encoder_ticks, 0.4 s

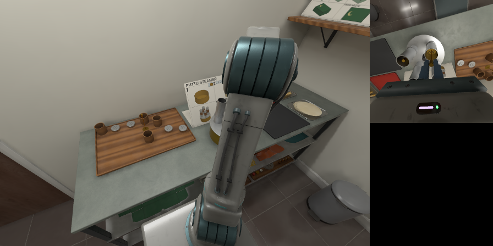R joints 35 15 -10 92 3 73 -38, 413 -329 1148, 0 0 -100, 13 99 0, 11. Torso joints 530. Base. Head -23 44. Camera -1 118 1545, 66 -28 -70, -39 -92 0
2444,2222,1932,3094,2081,2876,1616,11,530,0,0,2048,1785,2553

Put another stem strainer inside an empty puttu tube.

2451,2249,1940,3174,2085,2770,1612,0,530,0,0,2048,1785,2553
